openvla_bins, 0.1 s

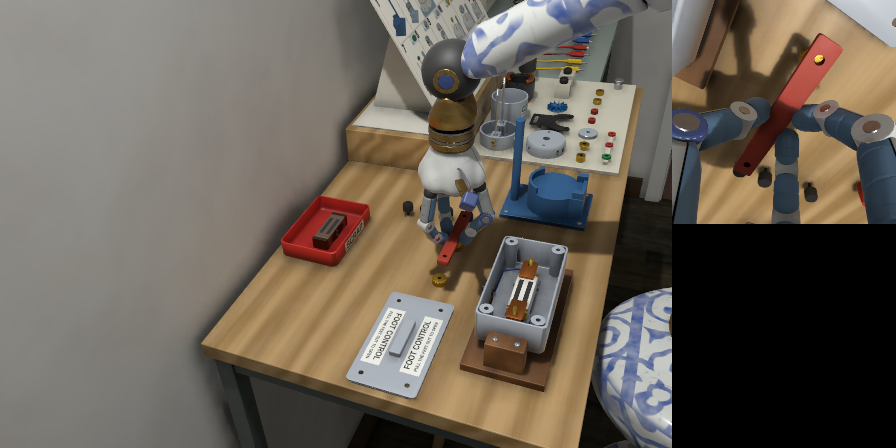R 167 14 927, 10 81 58, -91 -17 39, 15, tips 0 -19 146, 10 9 144, -10 9 144. Base. Camera 638, -10 -80 -59

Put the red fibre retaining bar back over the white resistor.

135 129 112 128 129 127 0 128 128 128 128 128 128 128 128 128 128 128 128
